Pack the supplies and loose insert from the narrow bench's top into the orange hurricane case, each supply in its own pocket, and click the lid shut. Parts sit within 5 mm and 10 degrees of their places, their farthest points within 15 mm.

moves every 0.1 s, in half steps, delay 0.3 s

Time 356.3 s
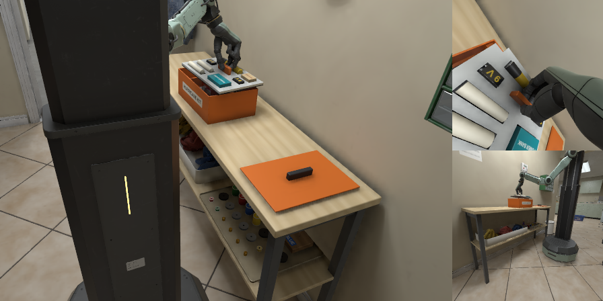C533 R505621595502592461585519549009t519542648i531570649m508570649r487552567e448576520

R492494505496508498500
R484496513493514493500
R481496515495512492500
R481498515496508493500
R488496508
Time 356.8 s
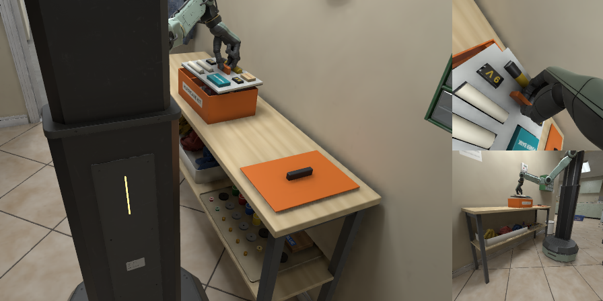C533 R504621595502591460587518546009t519542648i531570649m508570649r487552567e447575521

Rt500526490i498489496m500490495
hold
hold
hold
hold
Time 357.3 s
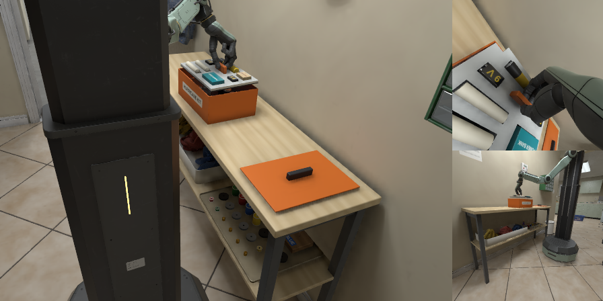C533 R501621598504590457590516541009t519542648i531570649m508570649r487552567e445573525

R500504500500502500500
R500512500497504499500
R500512500497502499500
R498508501
R493504500t501525490
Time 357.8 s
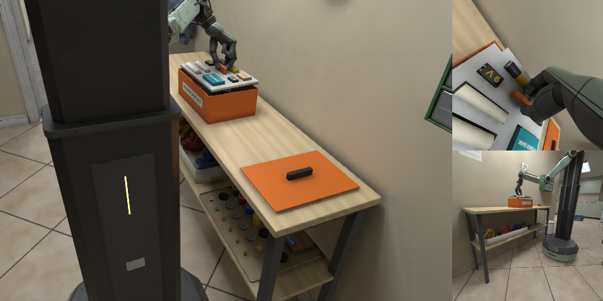C533 R501623598504590457590515540009t519542648i531570649m508570649r487552567e445573525

R489498502
R488496503
R488496503
R494500502499500503500
R498502501500500504500
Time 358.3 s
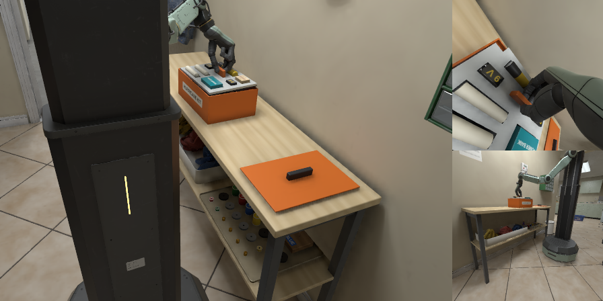C533 R500625598504590456591515539009t520542648i531571649m508570649r487552567e445572526

R500504500502500506500
R503506498500500507500
R504506500
R504504500
R503498498
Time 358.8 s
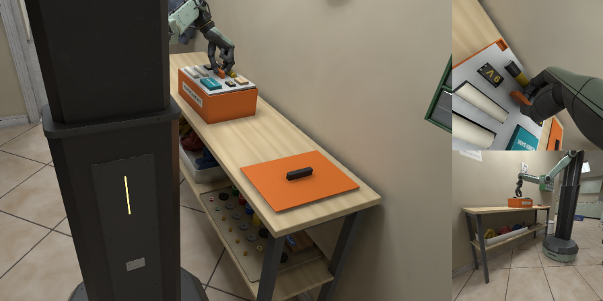C533 R499627598501590457590518540009t520542648i531571649m508570649r487552567e445572526

hold
R499494498
hold
hold
R500498500501500502500
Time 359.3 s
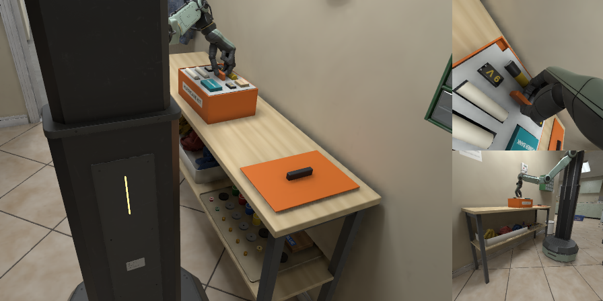C533 R500629598500590457590519540009t520542648i531571649m508570649r487552567e446572526

R502504499500498504500
R501506497
R499504498
R499504498
R498504501
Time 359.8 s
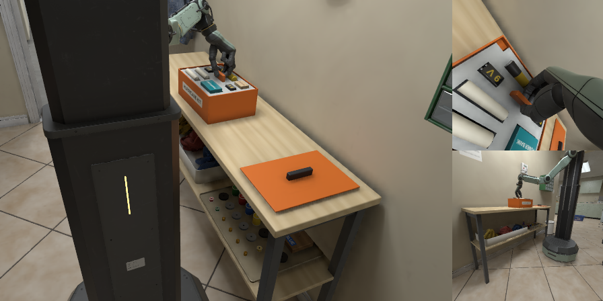C533 R500630598499590457589520540009t520542648i531571649m508570649r487552567e446572526

R500504500
R500502500t501526489
R499504498
R500504500
R500504500
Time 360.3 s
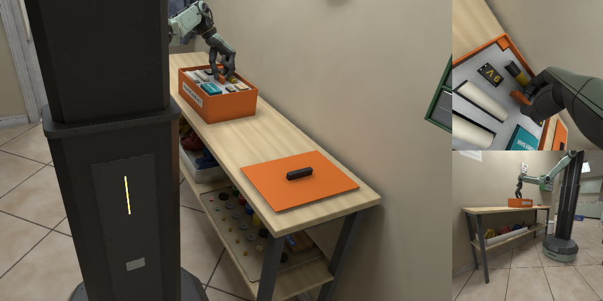C533 R500633598499590457589520540009t520542648i531571649m508570649r487552567e446572526

R500502500
R499504498
R499504498
R498504501
R498504501
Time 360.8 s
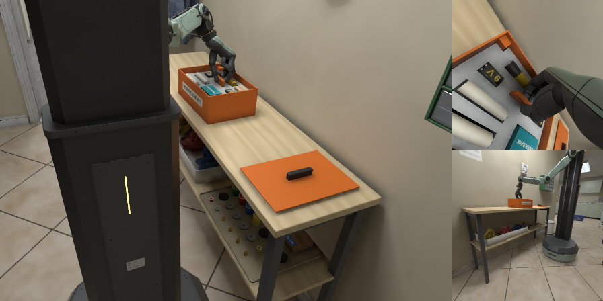C533 R500636598499590457589520540009t520543648i531571649m508570649r487552567e446572526

R500504500
R499504498
R499494498
hold
hold
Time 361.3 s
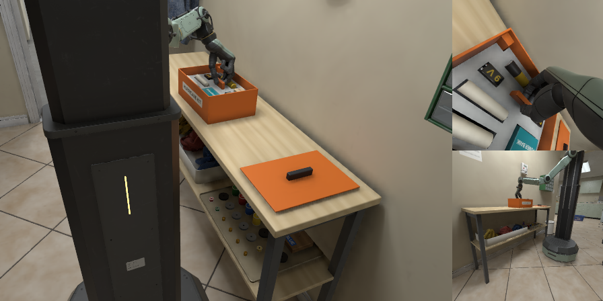C533 R500638598499590457589520540009t520543648i531571649m508570649r487552567e446572526

hold
hold
hold
R500498500500500500500t501521492i498490497m499491496
Rt500508498i499496499m500497499
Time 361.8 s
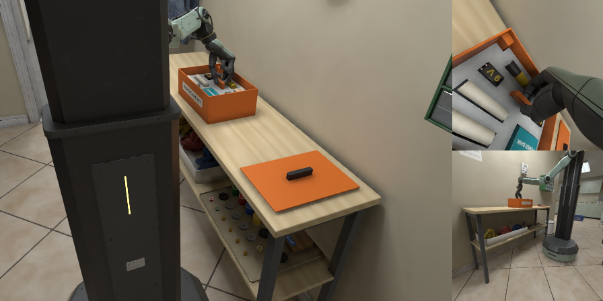C533 R500638598499590457589520540009t520543648i531571649m508570649r487552567e446572526

Rt500499500i500501500m500501500
hold
Ri500501500m500501500
Rt500500499i500501500m500501500
R499496498t500499500i500502500m500501500
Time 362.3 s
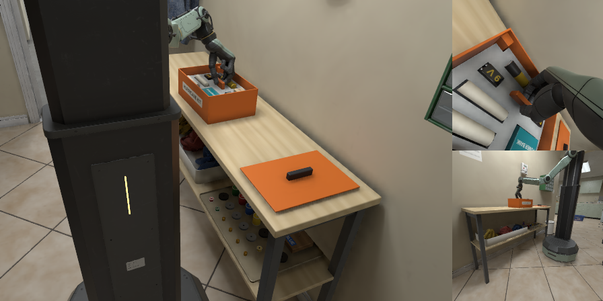C533 R500638598499590457589520540012t520541648i531572649m509571649r487552567e446572526

R506470487500504500500m500501500
R515440469502508499500t500499500m500502500
R530438443504514500500t500495500i500505500m500505500r500499503
R542452418506522501500t500494500i500505500m500506500r500497507
R548470405506528501500t500494501r500497509
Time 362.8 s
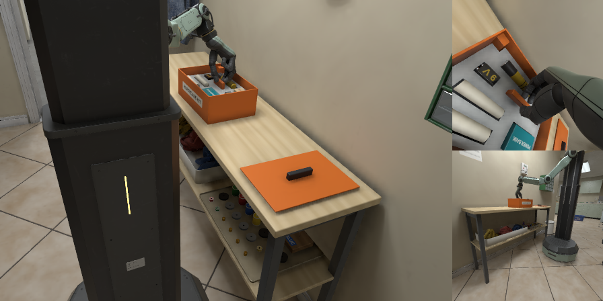C533 R501633596499591458590519539015t520539648i531574649m509573649r487552567e446573525

R550486401506530498500m500503501r500498508
R552496400508534497500r500500505
R550502401508536497500t500499500r500500503
R550506404507536496500r500500502
R547508407507536496500i500501501
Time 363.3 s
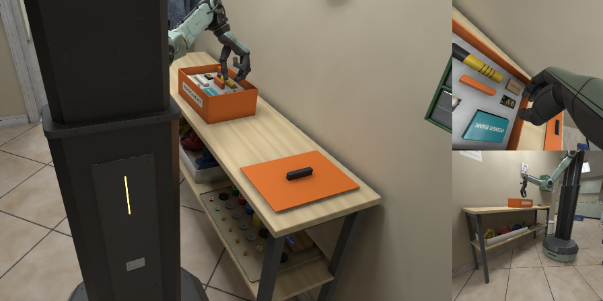C533 R513624573490594466597516518028t520532649i531579649m509580650r487548577e449582511

R547510410507536496500
R543512412506536494500
R542512413506536494500
R542512413505536492500
R543510415505536492500
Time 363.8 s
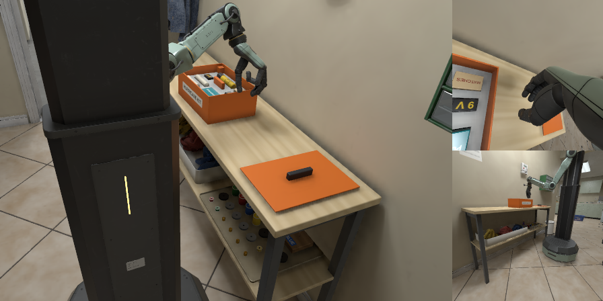C533 R525626547484596479598513485029t520532649i531580650m509580650r487548579e451588497

R541512416505536492500
R541512416505536492500
R542512413503536491500
R543512412503536491500
R543514412503536491500
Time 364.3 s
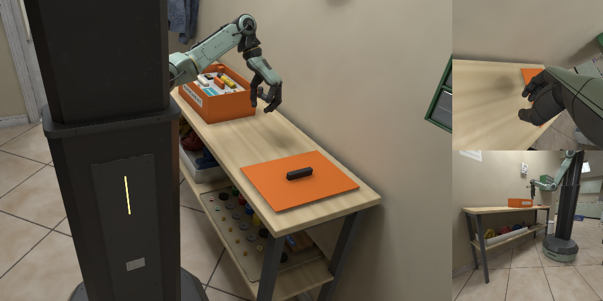C533 R537629524485598490588509452029t520532649i531580650m509580650r487548579e453591487

R544518410502536489500
R544520407501534490500
R546522406501532490500
R547524407501532490500
R546532409499528491500
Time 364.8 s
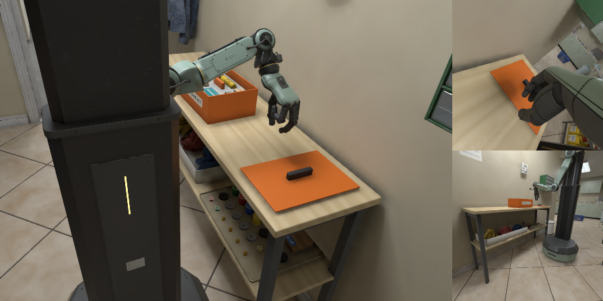C533 R549634499492600499566505425029t520532649i531580650m509580650r487548579e456592479

R543538415497524492500
R532544436498518494500
R522544460500510496500
R509530480
hold
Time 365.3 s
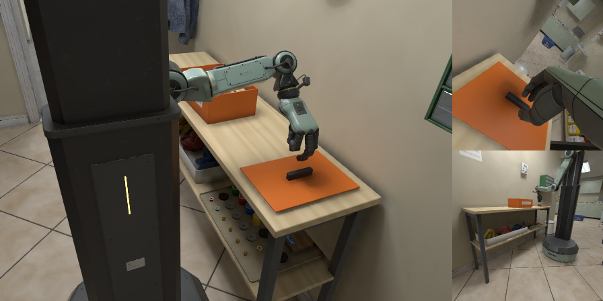C533 R561643474499600500544501410029t520532649i531580650m509580650r487548579e462591473

hold
hold
hold
hold
hold
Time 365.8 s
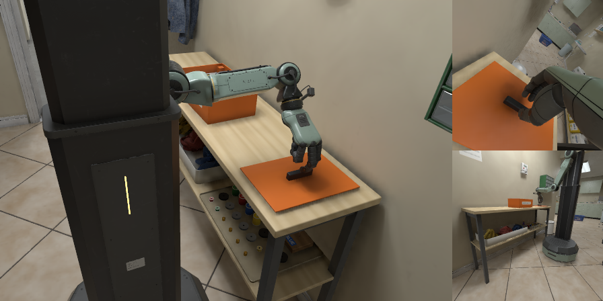C533 R563648470500600500541500409029t520532649i531580650m509580650r487548579e464590472

R501500502
R501502502
hold
R500500500
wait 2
R500522500
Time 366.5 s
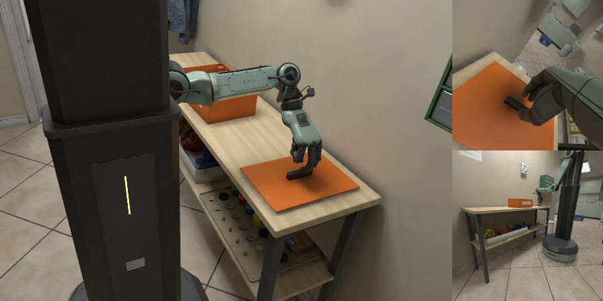C533 R563648470500600500542500409029t520532649i531580650m509580650r487548579e464590472

R502542499t500502500i499497500m500498500
R502544499500502500500t500503499i499497499
R500532500t500509498i499494498m499496498r500500498
R500518500t500501500i500499500m500499500r500500501
Rt500504499i500498499m500497499r500500499
Rt501507498i500496499m500496499r500500497
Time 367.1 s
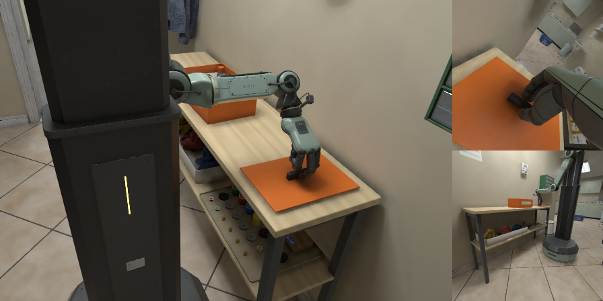C533 R564655470500600500541500409026t520533649i531578650m509579650r487548579e465590472

Rt500498501i500500501m500500501r500500501
Rt499495501i500499501m500498501r500500502
Rt500500501i500501500m500500501r500500502
Rt501515496i499493498m499492497r500501498
Rt503527491i499488496m499488494r500500496
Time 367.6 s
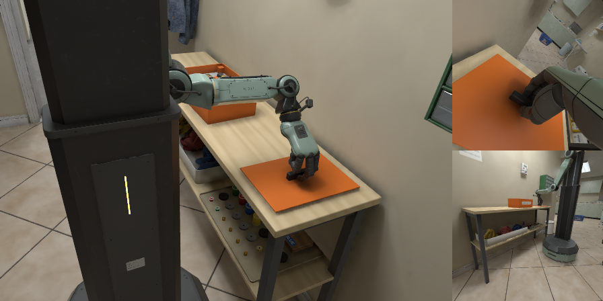C533 R564657470500600500541500409016t520539647i530574649m508575649r487548577e465589472

Rt503527490i498487496m499487494
Rm499487494r500500497
Ri498488496r500500497
Rr500500497
Rm500487495r500500497
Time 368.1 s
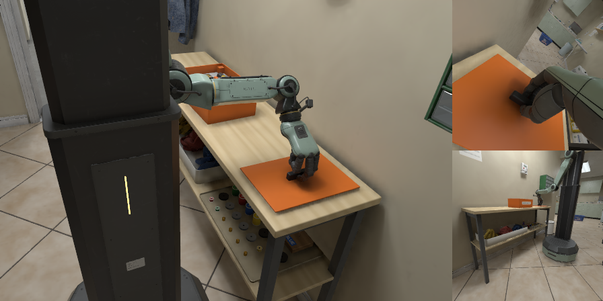C533 R564658470500600500541500409012t520541647i530573649m508573649r487548576e465589472

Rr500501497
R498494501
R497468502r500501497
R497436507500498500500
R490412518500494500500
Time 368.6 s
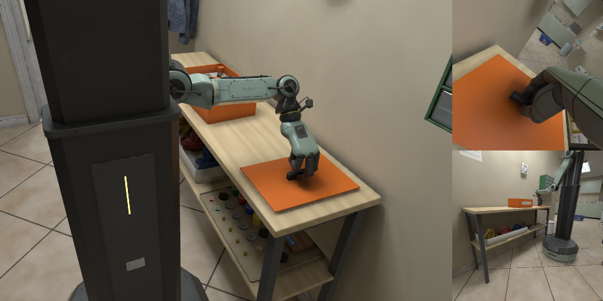C533 R564657470500600500541500409012t520541647i530573649m508573649r487549572e465589472

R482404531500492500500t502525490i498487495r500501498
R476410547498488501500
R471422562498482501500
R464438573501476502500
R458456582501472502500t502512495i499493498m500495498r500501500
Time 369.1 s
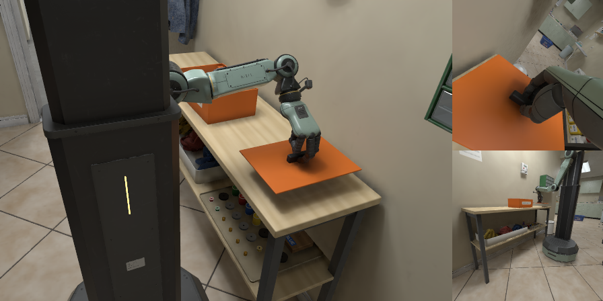C533 R561640474501600500544500410012t520541647i530573649m508573649r487550569e462591473

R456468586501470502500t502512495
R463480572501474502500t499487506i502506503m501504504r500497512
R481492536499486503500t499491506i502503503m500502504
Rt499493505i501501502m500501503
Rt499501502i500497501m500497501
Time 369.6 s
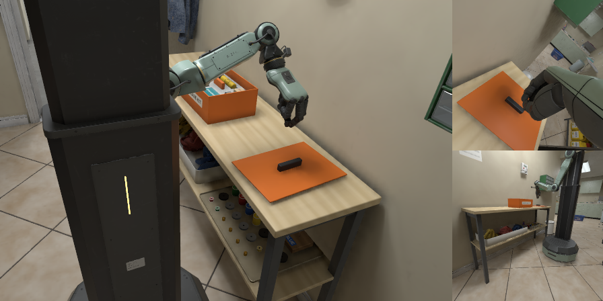C533 R552624495501600500564499423000t521555643i529566647m508563646r487551567e456592477

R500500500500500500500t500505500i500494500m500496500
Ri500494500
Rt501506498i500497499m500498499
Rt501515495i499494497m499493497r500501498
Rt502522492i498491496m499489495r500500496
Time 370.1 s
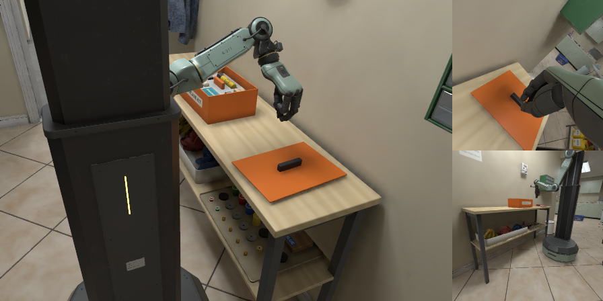C533 R549623499500600499568500427000t519548649i531567650m508563650r487548579e454593478

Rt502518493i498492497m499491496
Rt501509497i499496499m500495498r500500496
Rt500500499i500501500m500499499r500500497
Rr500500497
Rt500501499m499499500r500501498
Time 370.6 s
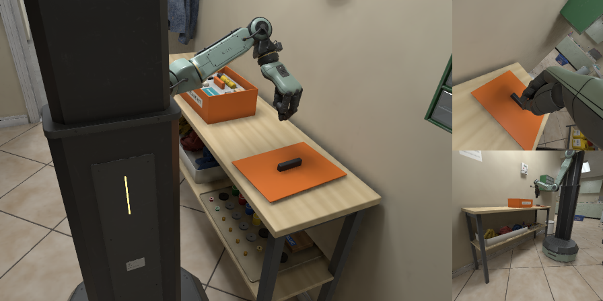C533 R549623499500600499568500427000t520553648i531563649m508562650r487548576e454593478

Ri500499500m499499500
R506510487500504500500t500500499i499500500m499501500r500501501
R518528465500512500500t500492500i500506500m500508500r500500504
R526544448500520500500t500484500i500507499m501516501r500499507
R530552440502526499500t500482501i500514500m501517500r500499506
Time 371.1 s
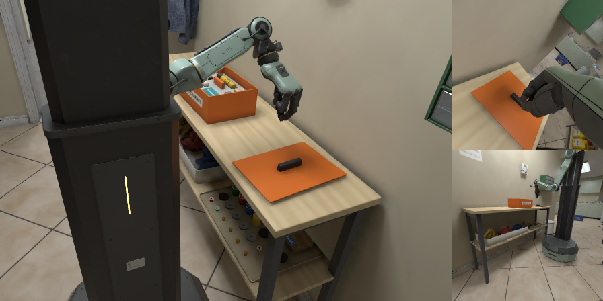C533 R549623499500600499568500427000t520551648i531564650m508562650r487549572e454593478

R526560445502524499500i500512501
R521568455500518500500
R514566470499512498500m500501500
R506556484499506498500
R502538496
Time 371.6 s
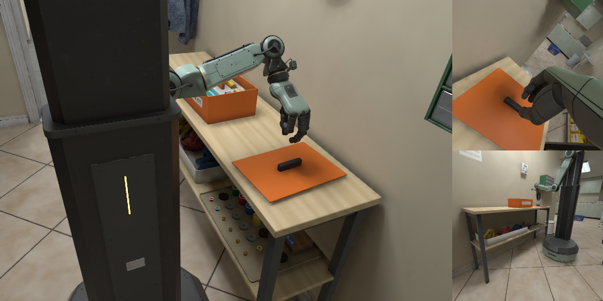C533 R556635486500600500554501416025t520534648i531577650m508579650r487548579e458592475

R500516500
hold
hold
R500500500
hold
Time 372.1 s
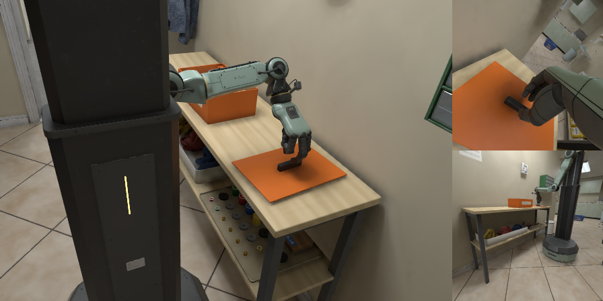C533 R558648482500600500549500413029t520532649i531580650m508580650r487548579e459592475

hold
hold
R499520498
R499542498t499502500i500497500m500498500
R500544500t500503500m500499500
R500532500t500510498i500495498m500496498r500500498
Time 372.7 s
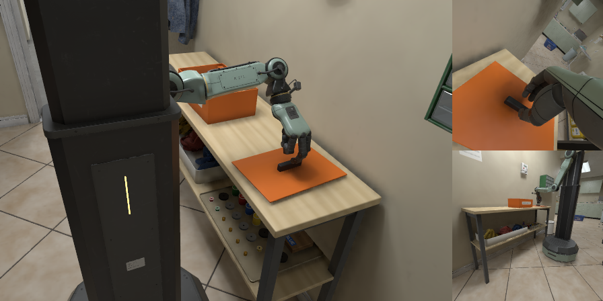C533 R558649482500600500549500413029t520532649i531580650m508580650r487548579e459592475

R500516500t500501500i500499500m500499500r500500501
Ri500501500r500500501
R500500500
Rt500499500i500499500m500499500
Rt500504500i500495500m500495500
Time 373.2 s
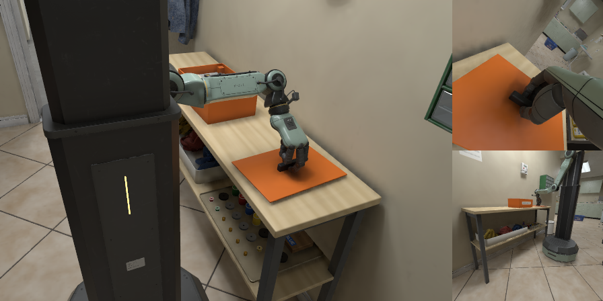C533 R558657481500600500549500413020t520537648i531576650m508578649r487548579e459592475

hold
Ri500495500m500495500
Rt500503500i500495500m500495500
Rt500499500i500499500m500499500
Rt501511497i499495498m499495498r500500498
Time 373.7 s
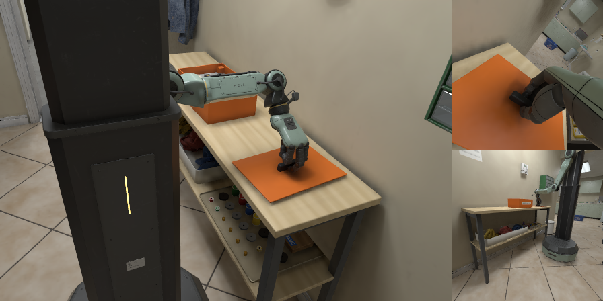C533 R558657481500600500549500413017t520538648i531574650m508574650r487548580e459592475

Rt502523492i498490496m499491495r500500496
Rt503530489i498486495m499487494
Rr500500496
Rt503528489i498485495m499487494r500500497
Rr500500497
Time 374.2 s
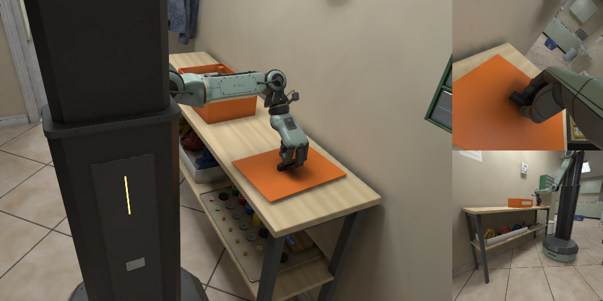C533 R558657482500600500549500413012t519540648i531571650m508572649r487548577e459592475

Rr500500497
R500496500r500501497
R500480500
R500460500r500501497
R500450500
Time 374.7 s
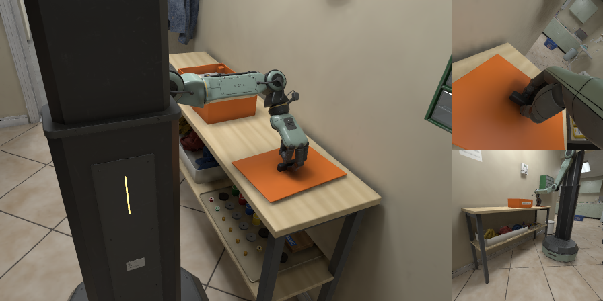C533 R558657481500600500549500413012t520540648i531571650m507572649r487548572e459592475

R500454500
R500472500i497485494r500501498
hold
R500498500
Rr500502499
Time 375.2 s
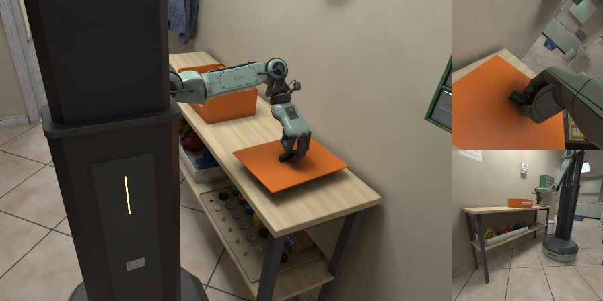C533 R558648482500600500549500413012t519540648i531571650m507572650r487550569e459592474

hold
hold
R496464505
R493432514502496499500
R484418534502490499500
R471422555500484500500
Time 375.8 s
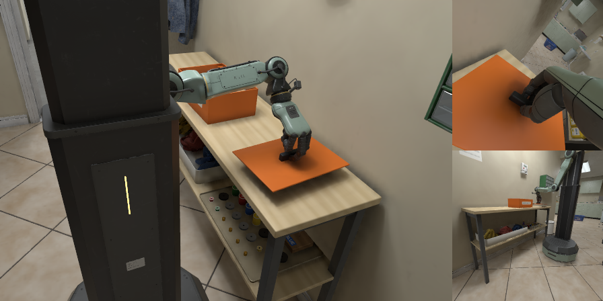C533 R557647482500600500549500413012t519540648i531571650m507572650r487552567e459592475

R463432572498478501500
R457448585498472501500
R456464590500468500500
R453474590501464502500
R454480587501462502500
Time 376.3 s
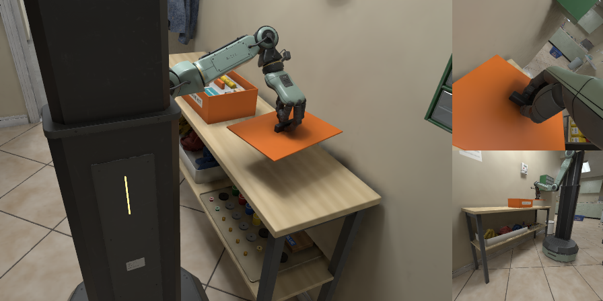C533 R551627496501600500561499421012t519540648i531571650m507572649r487552567e456592477

R457486585500464500500
R460492581502464499500
R461496580503462501500
R462496577501462502500
R462496577501462502500
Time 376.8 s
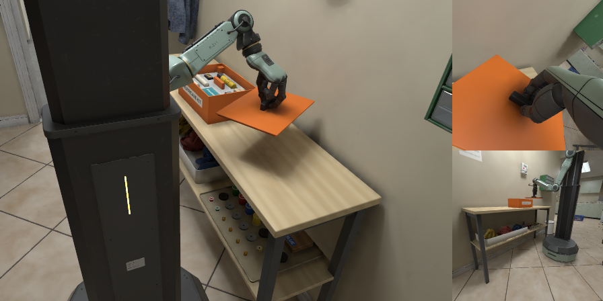C533 R539621520501600499584499446012t519540648i531571650m507572650r487552567e449594482

R460498578503462501500
R462498577502464499500
R462498577502464499500
R460498578503462501500
R460498581503462501500
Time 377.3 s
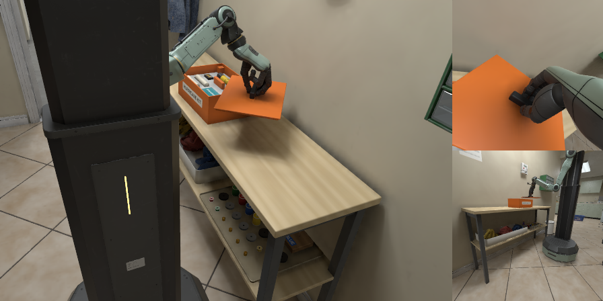C533 R528621542501600500598499479012t519540648i531571650m507572650r487552567e444594484

R459496584502464499500
R457496588502464499500
R453498590501464502500
R453498593501466502500
R456496590503468501500
